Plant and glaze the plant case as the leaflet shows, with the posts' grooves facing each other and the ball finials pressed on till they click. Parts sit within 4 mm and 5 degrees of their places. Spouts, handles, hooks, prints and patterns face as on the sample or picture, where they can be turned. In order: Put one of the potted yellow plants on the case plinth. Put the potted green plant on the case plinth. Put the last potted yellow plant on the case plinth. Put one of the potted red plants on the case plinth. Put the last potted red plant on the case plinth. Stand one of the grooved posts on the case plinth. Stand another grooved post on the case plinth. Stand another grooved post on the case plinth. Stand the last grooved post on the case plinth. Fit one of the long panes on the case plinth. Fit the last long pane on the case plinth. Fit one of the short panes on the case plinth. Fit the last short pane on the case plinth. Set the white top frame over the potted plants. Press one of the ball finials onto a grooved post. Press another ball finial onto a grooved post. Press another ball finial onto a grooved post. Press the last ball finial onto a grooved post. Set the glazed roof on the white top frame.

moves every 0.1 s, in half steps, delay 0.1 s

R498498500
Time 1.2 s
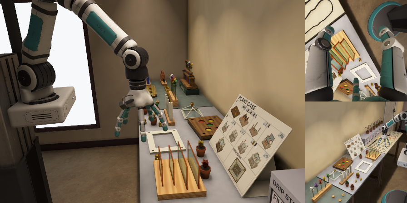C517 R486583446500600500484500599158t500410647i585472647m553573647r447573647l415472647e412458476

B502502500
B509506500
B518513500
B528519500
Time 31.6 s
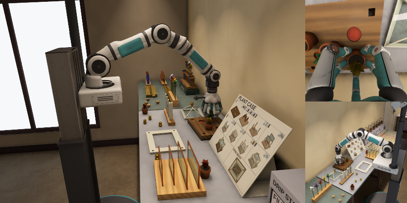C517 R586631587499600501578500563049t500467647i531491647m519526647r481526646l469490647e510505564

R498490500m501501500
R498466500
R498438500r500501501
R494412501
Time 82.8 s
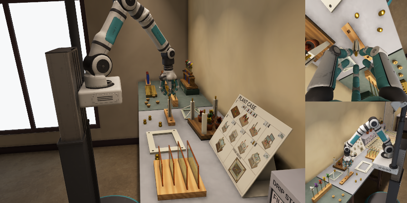C517 R524600614500600499494501600038t500473647i526492646m516522647r484522646l474492647e468464570

hold
R499500498
R497518495502500500500
R497536495
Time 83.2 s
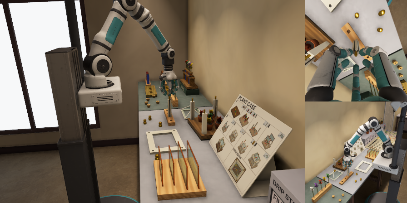C517 R524600614500600499494501600038t500473647i526492646m516522647r484522646l474492647e468464570

R499550496502500500500
R499552498
R499542498
R499528498t500502500i499500500m499498500r501499500l502501500
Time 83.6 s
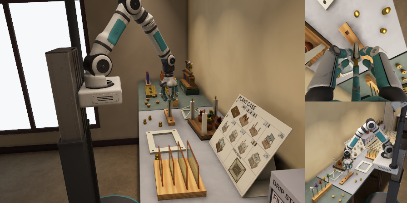C517 R524611614499600500494500600038t500473647i526492646m516522647r484522646l474492647e473468574

R499514498t500505500i496501500m497496500r503496500l505502500
Rm497496500
Rt500505500i496502500m497495500r503496500l505502500
Rt500505500i495502500m497495500r503496500l505501500
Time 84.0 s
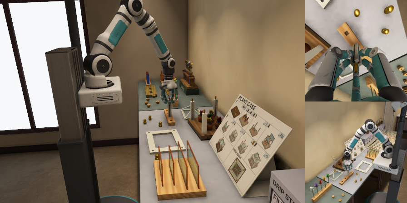C517 R524614614500600500494500600030t500477647i523493647m513518647r486519647l478493647e475470575

Rt500505500m497495500r503496500l505501500
Rt500505500i495501500m496495500r503496500l506501500
Rt500500499i495501500m499499499r502498500l506502500
Rt500499499i495502500r500500499l501500499
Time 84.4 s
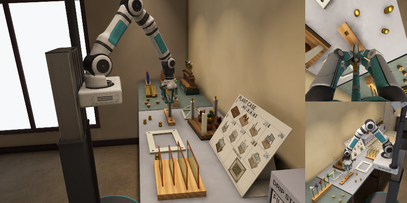C517 R524614614500600500494500600022t500481648i518494647m511515648r489516647l482494648e475470575

Rt500510495i489504494m491488492r507489493l512504493
Rt500525486i470510477m480472477r519473478l531510476
Rt500530481i464511468m477467468r522468470l538512468
R499494498i465510470m480468470r520470471
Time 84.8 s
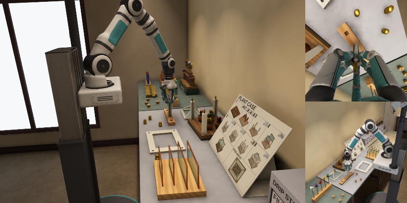C517 R524614614500600500494500600016t500482646i516497646m506513645r493513645l484495646e475470575

R499478498i466509471r519471472
R499456498m482469471
R504430493500502500500
R512414484500508500500t500530479i465509469m481468468r520470470l538512467
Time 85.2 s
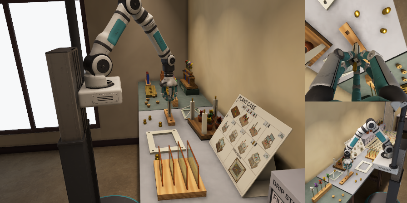C517 R524608613500600500494500600015t500482646i515497645m505513645r493513645l484495646e473468574

R530410470500518500500t500533475i461510463m479465462r522467464l541513461
R547414457500526500500t500536472i459511458m477463457r524464459l544514455
R559420448500532500500t500537470i458512455m477462454r524463456l545514452
R564424445500534500500
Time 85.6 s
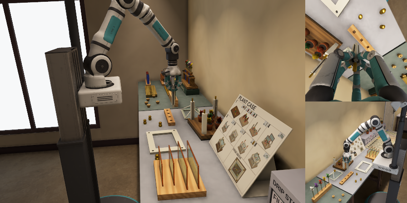C517 R532590607500600500509500600014t500482646i515498645m504513645r493513645l484495646e467461565

R564426443500536500500
R564428443500536500500
R567436442500536500500
R567450440500538500500
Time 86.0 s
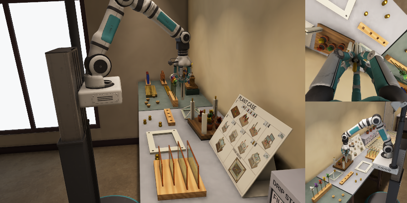C517 R546574595500600501535499594014t500483646i515498645m504513645r493513645l484495646e466459558

R570476438500538500500
R570500438498538500500
R570514438498538500500
R570518438500538500500t500534474i461510462m479464460r523466461l542513458
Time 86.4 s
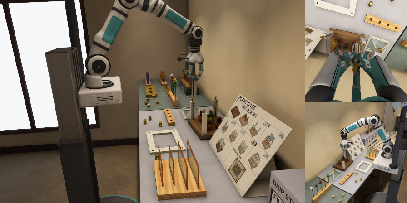C517 R562571582500600500560500580014t500483646i515498645m504513645r493513645l484495646e473462555

R570520438500538498500t500531478i464509467m481466466r521468467l539512464
R568520438500540498500t500528482i467508473m483469472r519471473l536511470
R567524440500540500500t500530480i465509470m481468469r520470470l538512467
R569528440498538500500t500528481i467508472m483469471r519471472l536511469
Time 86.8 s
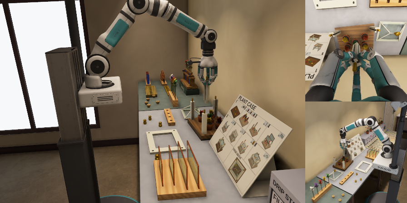C517 R577575569500600501581500559015t500482646i515498645m504513645r493513645l484495646e484469552

R570530438499538498500
R570530438500538498500t500530479i465509470m481468468r520470470l538512467
R567538440500538498500t500533475i462510464m479465462r522467464l541513461
R562552445500534500500t500536472i459511459m478463457r524464459l544514455
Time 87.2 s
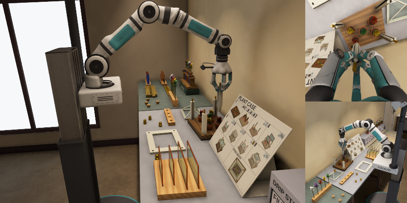C517 R593582556500600501594500534015t500482646i515498645m504513645r493513645l484495646e497480548

R549574458500526500500t500537470i458511456m477461454r524463456l545514452
R533588471500520498500
R519580482499512498500
R507558489499506498500
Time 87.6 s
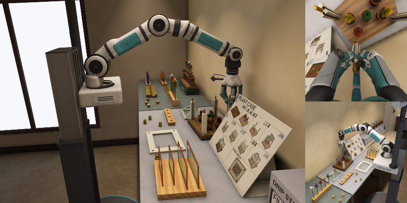C517 R602599548499600501599501516014t500482646i515498645m504513645r493513645l484495646e508495544

R501528496
Rt500533475i462510464m479465462r522467463l541513460
Rt500528481i467508472m483469471r519471472l536511469
R498498500
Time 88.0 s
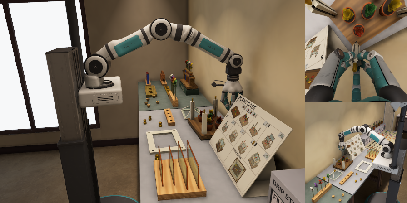C517 R603605547500600500599500514014t500482646i515498645m504513645r493513645l484495646e510499544

hold
R499504498
R499508496
R499512496
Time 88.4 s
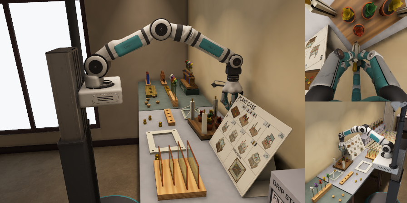C517 R603606547500600500599500514015t500482646i515498645m504513645r493513645l484495646e510500544

R499512498
R496512499
R496510499
R500510502500498502500
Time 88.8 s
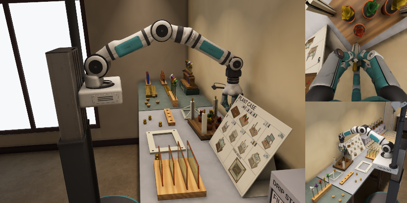C517 R603609547500600500599500514015t500482646i515498645m504513645r493513645l484495646e511501544

R501510504497496503500
R501518504495496503500t500531477i463509467m480466465r521468467l540512464
R501526502t500534474i460510462m479464460r523466462l543513458
R500534500500498502500t500537470i458511456m477462454r524463456l545514452
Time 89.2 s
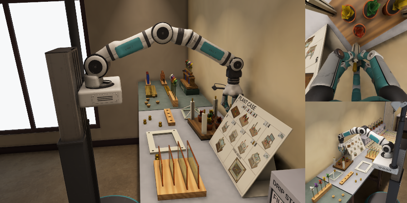C517 R604610548498600498599502516014t500482646i515498645m504513645r493513645l484495646e512504544

R496534499
R494526499
hold
R496512499500500500500
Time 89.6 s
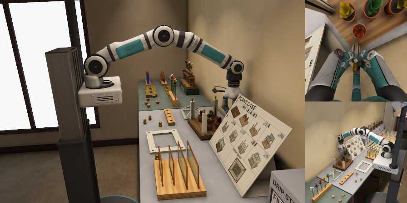C517 R604614548498600498598502517014t500483646i515498645m504513645r493513645l484495646e514507545

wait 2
R496506499
R496500499t500529479i465509469m481468468r520470469l538512467
Rt500511495i486504492m492487492r508488492l515505492
Rt500499500i499500500m500499500r500499500l501500500
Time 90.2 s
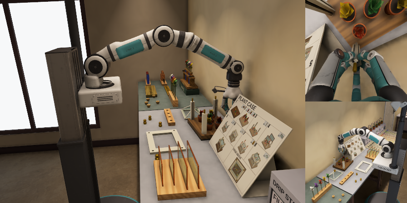C517 R604614548498600498598503517014t500483646i515498645m504513645r493513645l484495646e514507545

Ri501500500m500501500r500501500l500500499
Rt500500499i500500499m500500499l500500499
Rt500500499i500500499m500500499r500500499l500500499
R497500497t500498499i502499499m501501499r499501499l499500499
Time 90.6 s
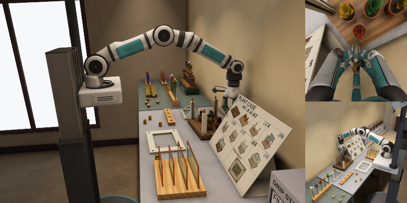C517 R604614548498600498598503517019t500480647i517498646m505515646r491515646l482495647e513507545

Rt500494500i506496500m506506500r496504500l494498500
Rt500493500i508495501m509507500r495505501l493497500
Rt500496500m509506501l495498500
R498494500t500500501i503498501m505502501r497503501l498499500
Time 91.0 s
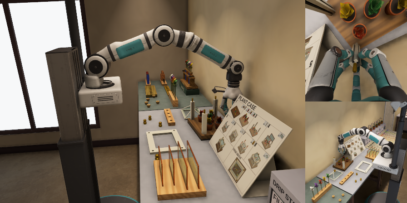C517 R604614548498600498598503517029t500475646i521495645m510519645r489518645l478493646e513507545

R498472500t500501500
R498444500
R497414497
R495398497t500501500m500499500r500499500l501500500
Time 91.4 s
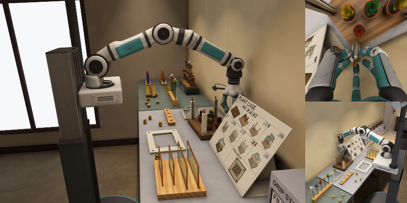C517 R604608548498600498598502517035t500474646i524493646m515521646r486520646l476492646e512503545

R491392488500498500500t500504500i496500500m498496500r502496500l504501500
R483396478500496500500
R472404461500494500500t500504500i496501500m498496500l504501500
R461418446500492502500t500502499i497501498m498497498r503496498l504501498
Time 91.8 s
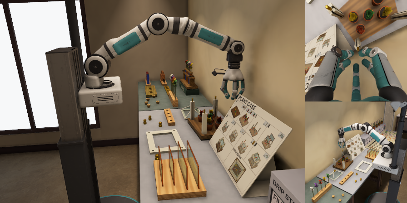C517 R602586546498600498598502519029t500477646i522493646m514519646r487518647l478493646e506492543

R448442431501490502500t500511494i484505491m490486491r510486491l516505491
R441468419502488500500t500501501i499500501m499499501r500500501l501500501
R438498414500486500500t500505498i494502497m496494497r504494497l507502497
R438520414500486500500t500510494i487505492m491488491r509488491l514505491
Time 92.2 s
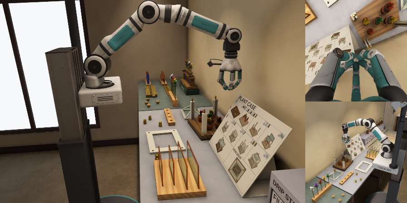C517 R592574532498600498597502526011t500485643i513496642m508510642r493510642l488496642e496479537

R439532416500486500500t500499501i502500501m501501501r499501501l499500501
R439536416500486500500t500493504i508498505m505507505r494508505l491498505
R437536418500488500500m505508505
R437536418500488500500
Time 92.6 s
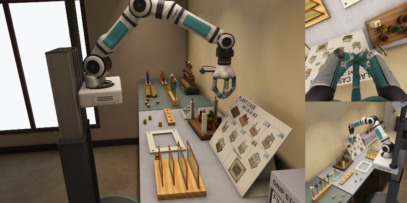C517 R579580514499600499593502536013t500484645i514495644m509511644r492511644l487495644e489473530

R439534418500486500500
R439536416500486500500
R441538419500488500500
R440542421500488500500
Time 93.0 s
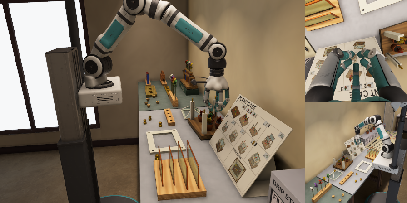C517 R566588496499600499589501545024t500480647i519494646m511516646r488516647l481494646e485471523

R440544421500488500500
R440544421500488500500
R440544421500486500500
R440544421500486500500
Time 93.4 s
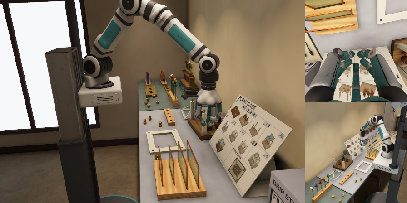C517 R554597478499600500585501553024t500480647i519494646m511516646r488516647l481494647e483472515

R440544422500488500500
R445540426499488498500
R454532440499490498500
R467522457500494500500
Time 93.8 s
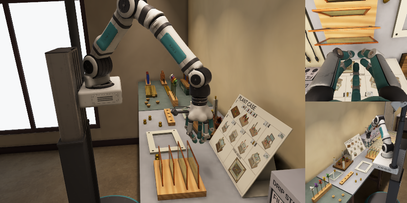C517 R542607462500600501579500561024t500480647i519494646m511516646r488516647l481494647e481475505

R482510479
hold
hold
hold
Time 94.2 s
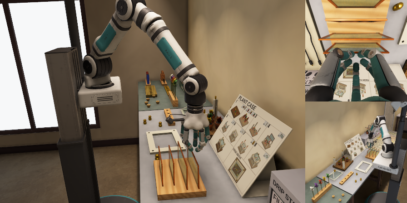C517 R538610456500600501577499563024t500480647i519494646m511516646r488516647l481494647e480477501

R498498501
hold
R497498503
hold
R497498503
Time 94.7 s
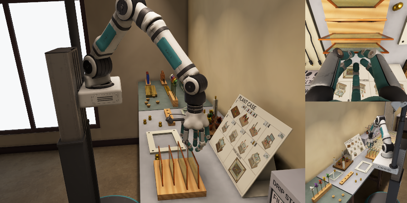C517 R538610456500600501577500563024t500480647i519494646m511516646r488516647l481494647e480477501

hold
hold
hold
R496510499
R494532499498498500500
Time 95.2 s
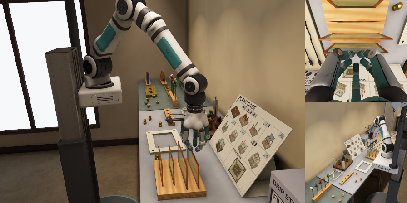C517 R538611456500600501577500563024t500480647i519494646m511516646r488516647l481494647e480477501

R496544499
R500542502
R502526500t500504500i497501500m498498500r502497500l503501500
R500510502t500505500i496501500m498496500r503496500l505501500
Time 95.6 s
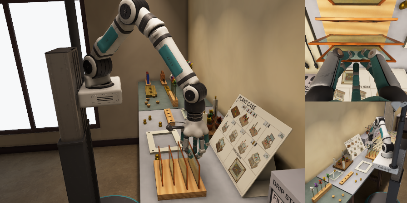C517 R538619456500600500577500564024t500480647i519494646m511516646r488516647l481494647e483481499

Rt500505500i496501500r503495500
Rt500505500i496501500m497496500r504495500l505501500
Rt500500499i495501500m497496500r504495500l505502500
Ri499500500m497495500r504495500l506502500
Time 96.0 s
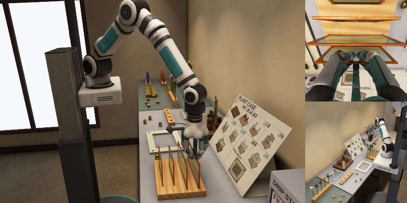C517 R538620456500600500577500564014t500485647i515495647m509513647r492511647l485496647e484482498

Rt500499499m497495499r504495499l507501499
Ri501500499m497494499r505493501l507502499
Rm496494499l509503501
Rm495493501
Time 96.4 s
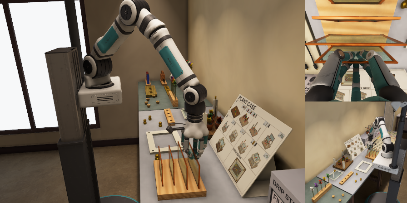C517 R538620456500600500577500564010t500483647i515494647m507510648r494508650l489496649e484482499

Rt500506497i491504496m490487496r509487493l516505494
Rt500520488i473510481m482475475r521471474l532511471
Rt500531477i460514463m474465452r529460451l544515449
Rt500534473i458516456m472464444r530458442l545516441
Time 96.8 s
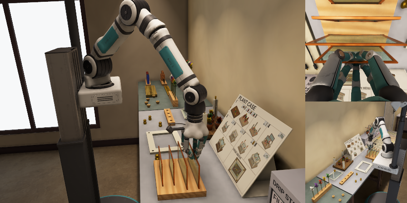C517 R538620456500600500577500564004t500485646i512493646m506506649r496505650l492496650e484482499

R496486501i461516458m472464448r529459445l545516445
R496468501t500531475i462516460m473464450r529459447
R499446504l545516447
R500424510
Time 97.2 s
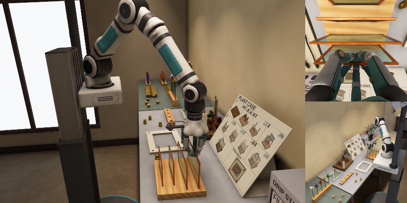C517 R538616456500600500577500564002t500487644i510493644m506507647r497504649l492497648e483480499

R504414528
R509414551
R516428573500498500500
R518446590
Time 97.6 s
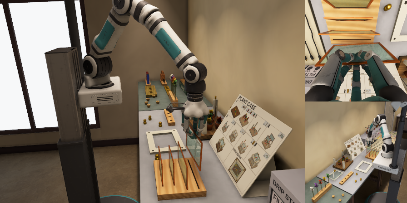C517 R539599463500600499577500564002t500487644i510493644m507506648r498504649l492498648e477471507

R520462599500498500500
R522468601
R520470601502498500500
R520470601502496500500
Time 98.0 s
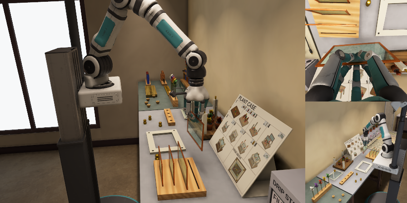C517 R544592485500600499576500565002t500487644i510493644m507506648r499504649l492498648e474464519

R520470601
R520470601
R522470601502498500500
R522468600
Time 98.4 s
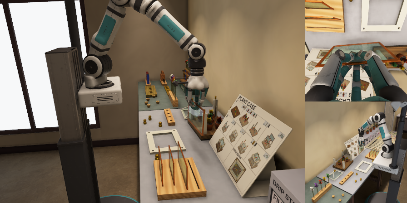C517 R549586507500600499575500566002t500487644i510492644m507506648r499504648l492498648e472461528

R522468600500498498500
R520470599500496498500
R520472601
R522474600502498500500
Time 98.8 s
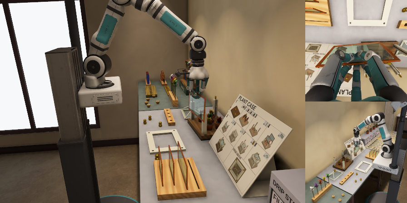C517 R553580526501600499574500568001t500487644i510492644m507506648r499504648l492498648e470459536

R522476600502498500500
R522478601
R520482601502498500500
R520490599
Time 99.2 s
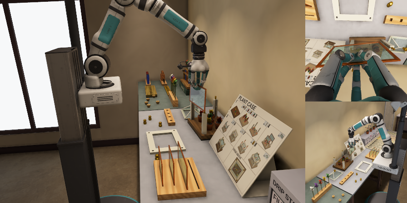C517 R559575551500600499573500569001t500487644i510492644m507506648r499504648l492498648e471460543

R519496587500498500500
R513502567
R507502539502498499500
R501500513
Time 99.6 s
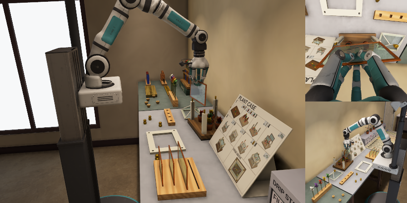C517 R563575568500600499572501570001t500487644i510492644m507506648r499504648l492498648e475462550

hold
hold
R499500498500502498500
R499504498500508498500
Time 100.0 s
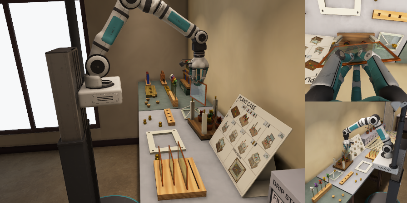C517 R563576569500600500571500570001t500487644i510492644m507506648r499503648l492498648e476463550

R499506496501512496500
R499506494501514496500
R497510493501512496500
R497520495503508497500
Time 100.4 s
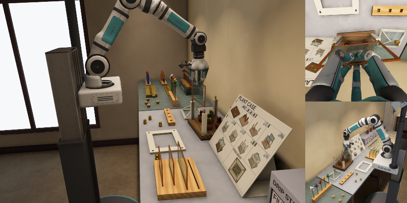C517 R563577569503600500576498564001t500487644i510492644m507506648r499503648l492498648e476463550

R499526496502506499500
R499528496
R499526498
R497520497
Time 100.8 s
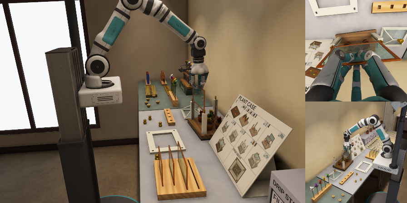C517 R564584568504600501579496561001t500487644i510492644m507506648r499503648l492498648e478464550

R497512497
hold
R499498498
hold
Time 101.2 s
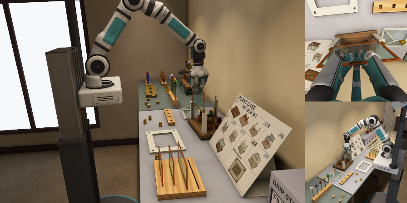C517 R563586568504600501579496561001t500487644i510492644m507506648r499503648l492498648e479465551

hold
R498512500
R498538500
R499564498
R499576498
